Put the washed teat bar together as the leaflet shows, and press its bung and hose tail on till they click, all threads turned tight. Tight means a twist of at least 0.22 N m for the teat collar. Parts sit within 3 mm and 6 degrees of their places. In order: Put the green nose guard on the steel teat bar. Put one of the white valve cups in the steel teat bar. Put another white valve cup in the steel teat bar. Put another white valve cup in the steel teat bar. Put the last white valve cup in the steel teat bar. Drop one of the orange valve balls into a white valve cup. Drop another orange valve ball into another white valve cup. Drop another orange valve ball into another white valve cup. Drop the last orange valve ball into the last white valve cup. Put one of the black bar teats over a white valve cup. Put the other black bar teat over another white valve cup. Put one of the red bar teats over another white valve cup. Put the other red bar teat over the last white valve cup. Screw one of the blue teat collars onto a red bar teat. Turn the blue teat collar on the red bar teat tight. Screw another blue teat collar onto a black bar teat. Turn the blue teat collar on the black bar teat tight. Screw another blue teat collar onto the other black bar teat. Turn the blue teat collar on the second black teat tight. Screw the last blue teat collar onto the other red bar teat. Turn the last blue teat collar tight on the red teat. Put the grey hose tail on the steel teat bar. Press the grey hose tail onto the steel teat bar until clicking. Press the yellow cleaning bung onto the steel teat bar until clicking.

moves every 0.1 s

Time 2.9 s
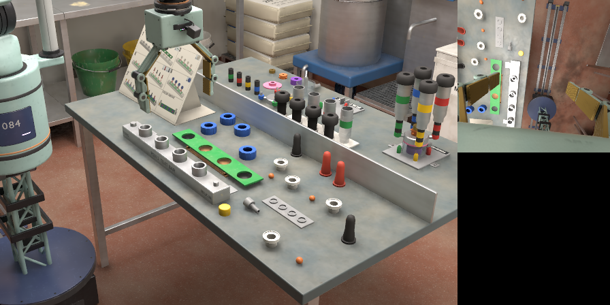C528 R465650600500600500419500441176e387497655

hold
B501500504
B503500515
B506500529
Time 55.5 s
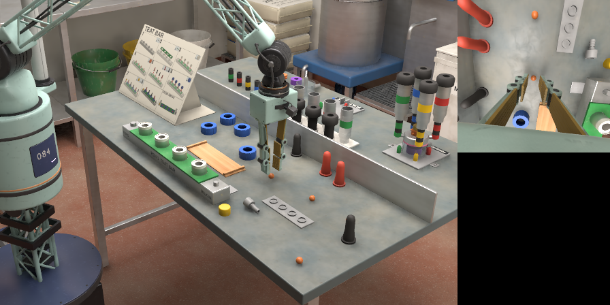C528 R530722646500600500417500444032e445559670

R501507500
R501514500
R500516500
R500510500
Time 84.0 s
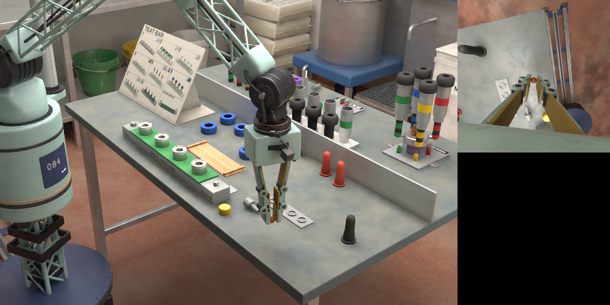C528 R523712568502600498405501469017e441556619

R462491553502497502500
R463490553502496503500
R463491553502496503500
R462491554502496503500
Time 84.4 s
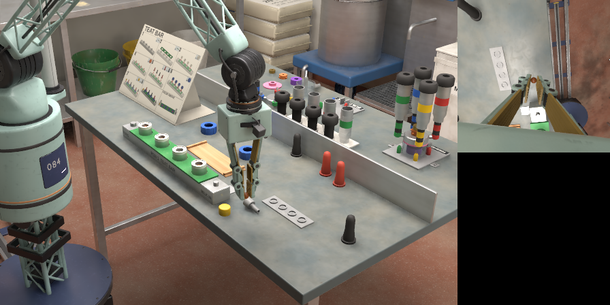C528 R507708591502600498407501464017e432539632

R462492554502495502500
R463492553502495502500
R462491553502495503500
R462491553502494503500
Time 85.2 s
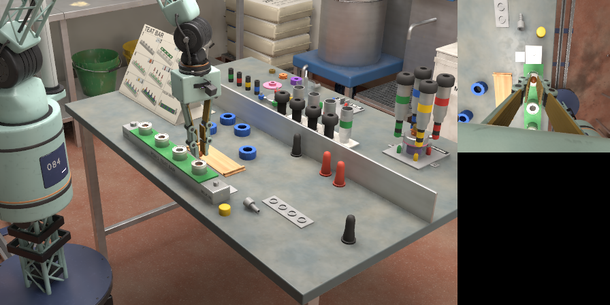C528 R474701637502600498414501450017e413516658

R464497552503493502500
R468503545502493502500
R476510535502494502500
R486518520
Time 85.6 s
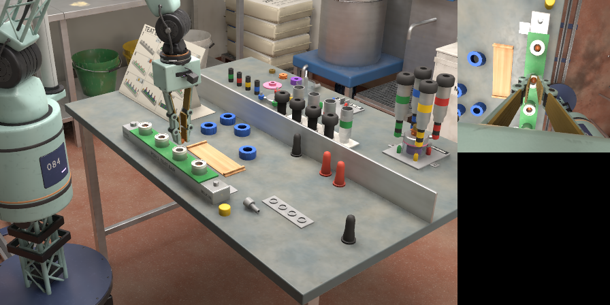C528 R460702656502600498419501441017e408511669

R495522507
R500517500502499502500
R501510500
hold
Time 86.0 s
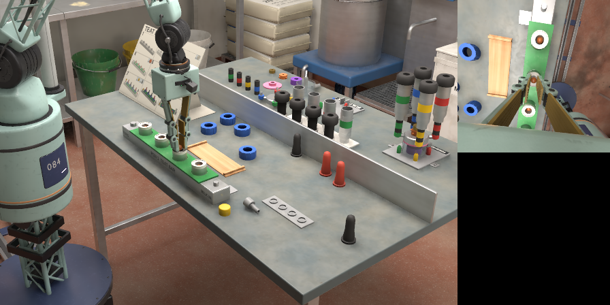C528 R458709658500600500420500440017e414515668

hold
hold
R500500500500500500511
hold
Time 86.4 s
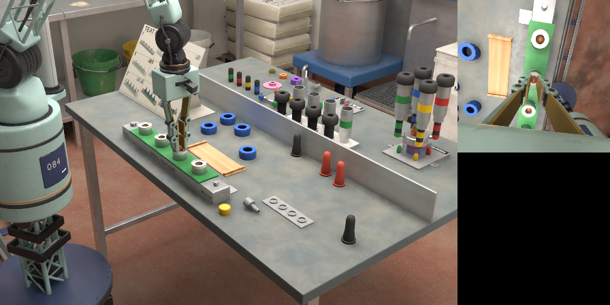C528 R459709658500600500420500440017e415515668

hold
hold
hold
hold
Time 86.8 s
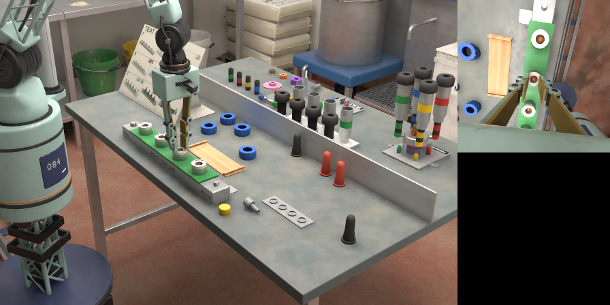C528 R458709658500600500420500440028e415515668

R501495499
R503489498500501500514
R512485490
R524484481500502500500
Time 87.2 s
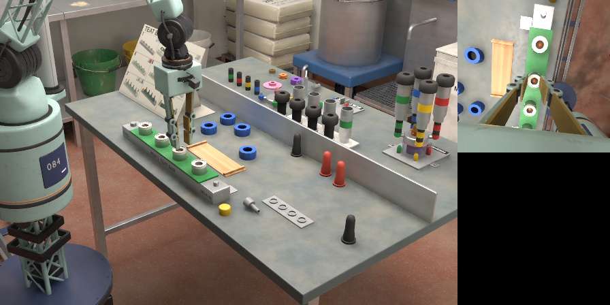C528 R462704655500600500419500441041e412514667

R538487470500504500500
R546491464500505500500
R551496460500505500500
R552498459499504500500
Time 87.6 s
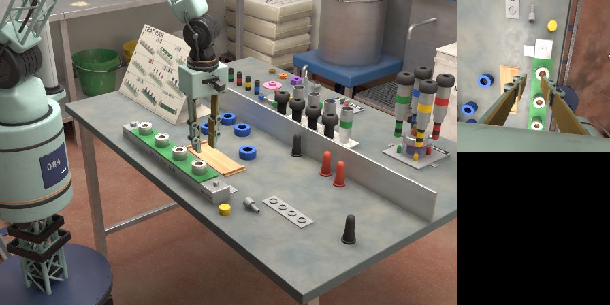C528 R482700640499600501415500447042e417518660

R552499459499504499500
R552500459499504498500
R552499459498503498500
R552500459498503498500
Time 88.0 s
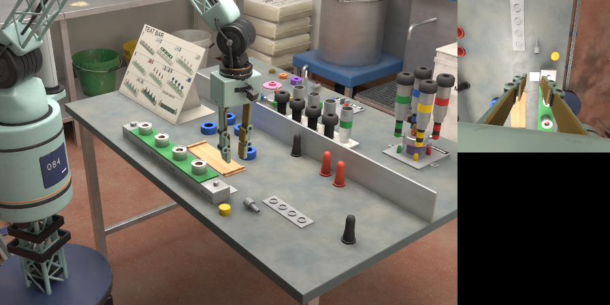C528 R504699622498600501413499451042e428528651

R552501459498503498500
R552500459498502498500
R553500460498502498500
R552500459498503498500
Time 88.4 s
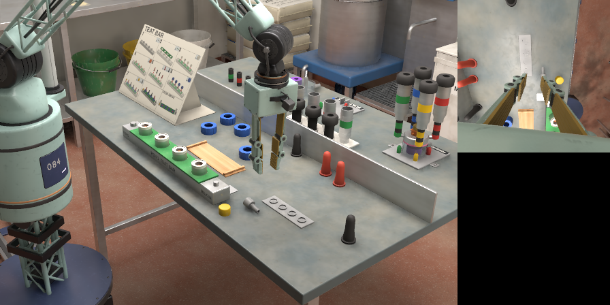C528 R526699605498600501411498455042e440542642

R552501459
R552501459499502497500
R552501459499502497500
R552501459498502497500
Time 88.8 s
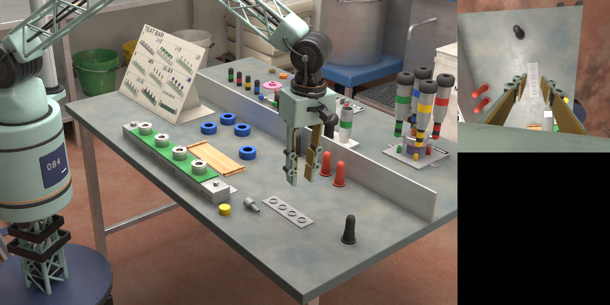C528 R548698588498600502409499458042e451560632

R550503463
R545503466498501497500
R539505469498502497500
R534507474
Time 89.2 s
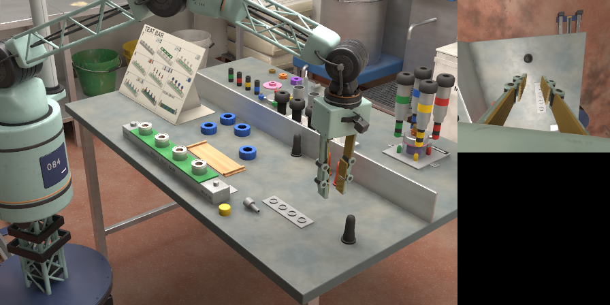C528 R566699574498600501408499460042e463584623

R530509478
R526511481
R519517486
R511519492499501499500
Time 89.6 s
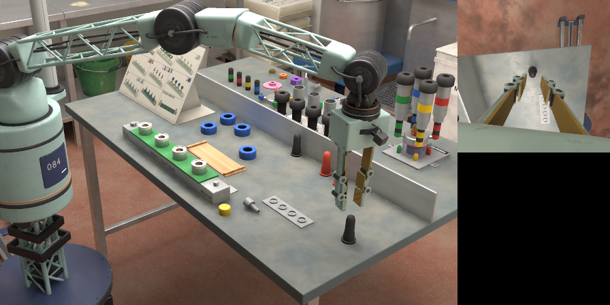C528 R575704567499600500408499460042e470606618

R505514497
R503508499
R501503500
R501502500
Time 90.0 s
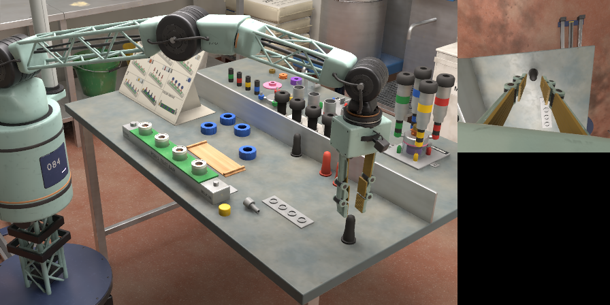C528 R576707566500600500408500461042e471610618

hold
hold
R500507500
R500514500
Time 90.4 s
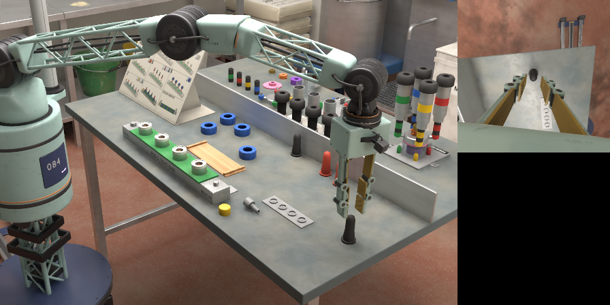C528 R576709567500600500408500461042e471610618

R501524500
R501528500
R500523500
R500511500
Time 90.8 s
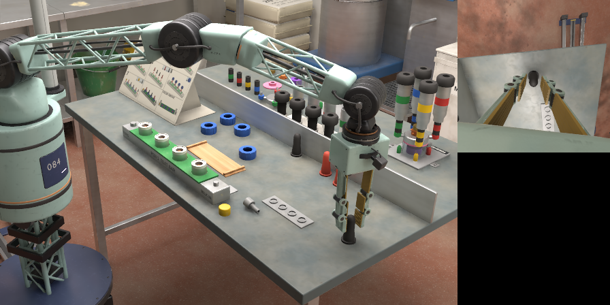C528 R576719567499600500408499461042e472615618

R500502500
hold
hold
R500500500500500500477
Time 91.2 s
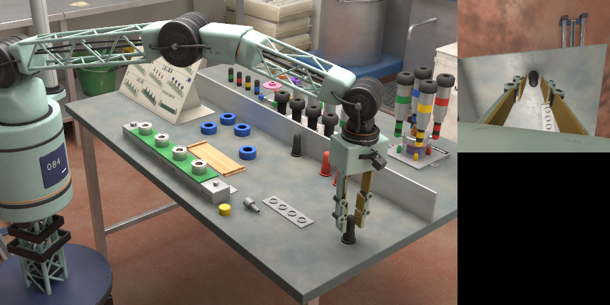C528 R576719567500600500408500461042e472614618

R500500500
hold
hold
hold
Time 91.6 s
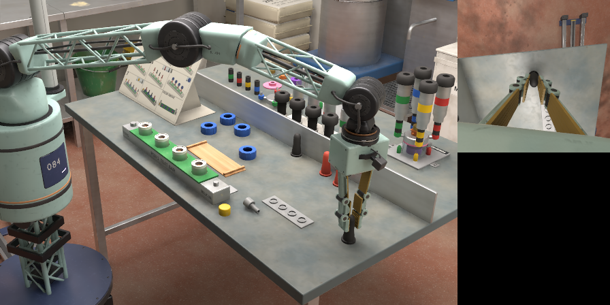C528 R576719567500600500408500461023e472614618

hold
hold
hold
hold
R500495500
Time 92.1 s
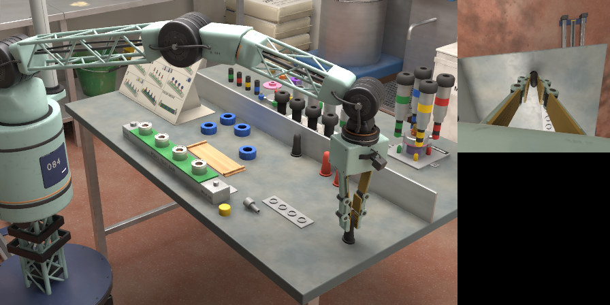C528 R576719567500600500408500461020e472615618

R499488501
R491480507
R482475514500499500500
R475474520
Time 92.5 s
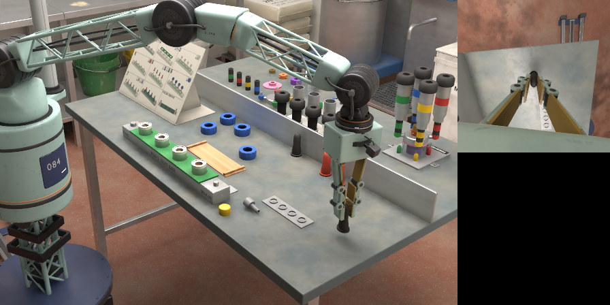C528 R571710570500600500408500460020e469602620

R470480524500499500500
R466486526
R462486529501499501500
R457488533501498501500
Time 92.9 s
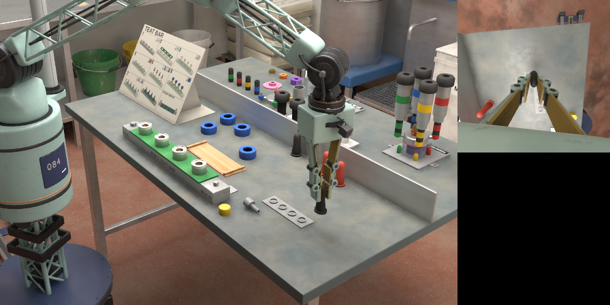C528 R556705582502600499409501458020e459574627

R453490537
R450490539501498502500
R448491541
R448490541502498503500
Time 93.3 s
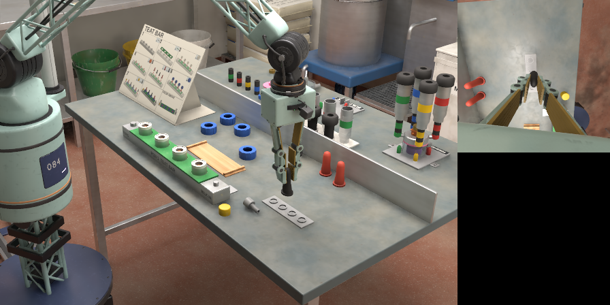C528 R534701599503600498410502456020e445550637

R448491540502498503500
R448491540502498503500
R449491541502497503500
R449491541501497503500
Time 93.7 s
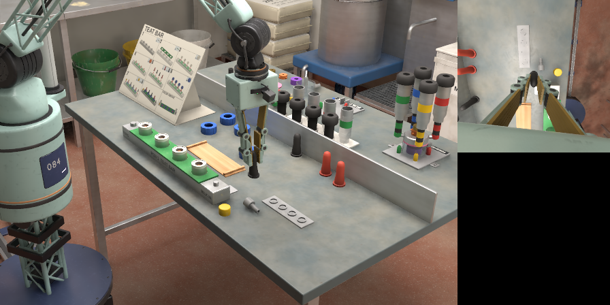C528 R512697617503600499412502453020e431532647

R449491540501497503500
R448492541502497503500
R449492540502497504500
R449492540502496503500
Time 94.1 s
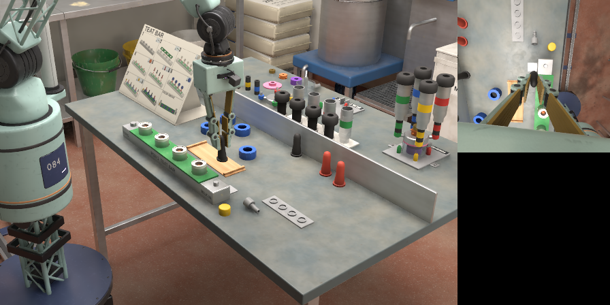C528 R489693634503600498414501449020e417519657

R449492541502495503500
R448493540502496503500
R451496539502496503500
R454501536501495503500
